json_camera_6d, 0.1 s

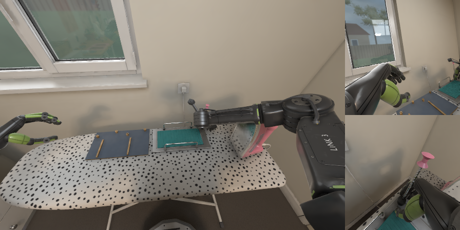R 169 62 723, -18 46 87, 88 -32 35, 35, tips 15 22 124, 21 72 125, 4 72 126, -13 72 121, -28 74 109. L -410 52 435, 64 17 75, -6 98 -17, 36, tips 15 -22 124, 21 -73 126, 4 -72 125, -13 -73 121, -28 -75 109. Base. Head -6 43. Camera 1432, 0 -73 -68
{"right": {"position": [0.169, 0.062, 0.723], "rotation": [-0.441, -0.828, 0.347, 0.879, -0.320, 0.353], "gripper": 0.035, "thumb": [0.015, 0.022, 0.124], "index": [0.021, 0.072, 0.125], "middle": [0.004, 0.072, 0.126], "ring": [-0.013, 0.072, 0.121], "little": [-0.028, 0.074, 0.109]}, "left": {"position": [-0.410, 0.052, 0.435], "rotation": [0.767, -0.063, -0.638, -0.058, 0.984, -0.168], "gripper": 0.036, "thumb": [0.015, -0.022, 0.124], "index": [0.021, -0.073, 0.126], "middle": [0.004, -0.072, 0.125], "ring": [-0.013, -0.073, 0.121], "little": [-0.028, -0.075, 0.109]}, "base": [0.000, 0.000, 0.000], "head": [-0.098, 0.750]}

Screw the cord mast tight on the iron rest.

{"right": {"position": [0.170, 0.062, 0.723], "rotation": [-0.441, -0.827, 0.348, 0.879, -0.320, 0.353], "gripper": 0.031, "thumb": [0.015, 0.026, 0.124], "index": [0.021, 0.069, 0.125], "middle": [0.004, 0.068, 0.125], "ring": [-0.013, 0.068, 0.121], "little": [-0.028, 0.071, 0.109]}, "left": {"position": [-0.410, 0.052, 0.436], "rotation": [0.767, -0.064, -0.639, -0.058, 0.984, -0.168], "gripper": 0.036, "thumb": [0.015, -0.021, 0.124], "index": [0.021, -0.072, 0.125], "middle": [0.004, -0.072, 0.125], "ring": [-0.013, -0.073, 0.121], "little": [-0.028, -0.075, 0.109]}, "base": [0.000, 0.000, 0.000], "head": [-0.100, 0.750]}
